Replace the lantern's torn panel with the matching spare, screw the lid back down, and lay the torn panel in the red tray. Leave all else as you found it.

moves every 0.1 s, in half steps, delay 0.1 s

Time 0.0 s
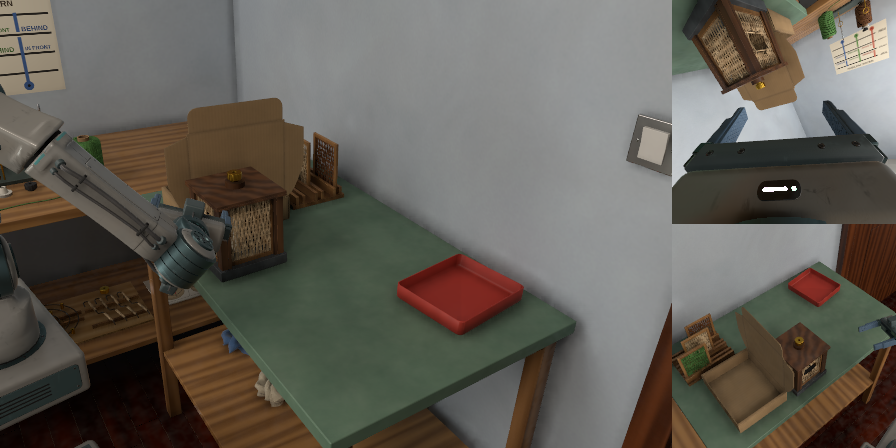C528 R436623492482513598406468487110e378561436

hold
R500496500
R500488500e500488500
R500478500e502476499
R500468500e502466499
R500458500e498460501
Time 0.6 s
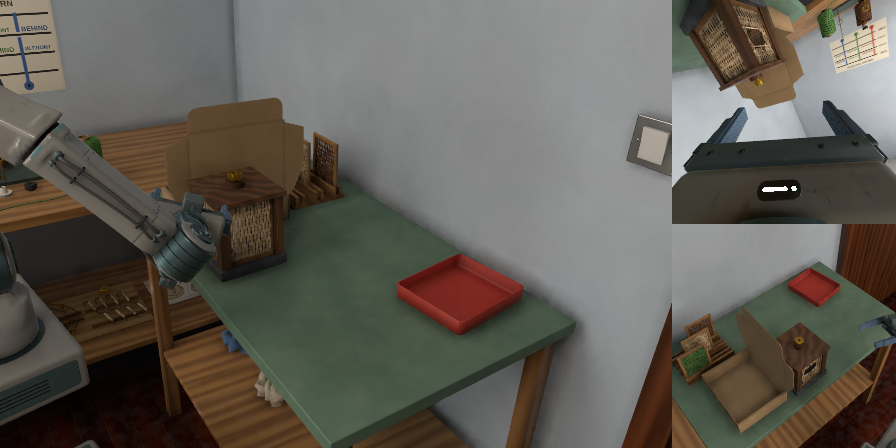C528 R436619492482513598406468487110e378558436

R500448500e494454506
R500448500e496454505
R500456500e500456500
R500456500e500456500
R500456500e500458500
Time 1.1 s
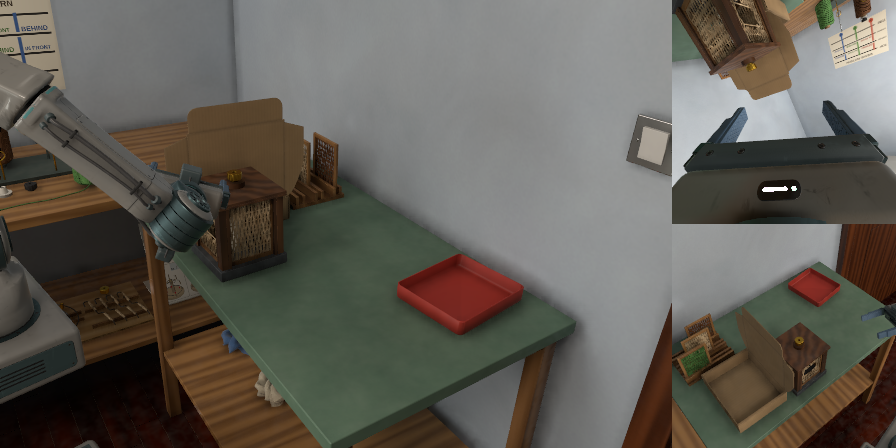C528 R436607492482513598406468487110e377546437

R500460500e500460500
R500464500e501462497
R500460500e500460500
R500460500e500460500
R498460501e500460500
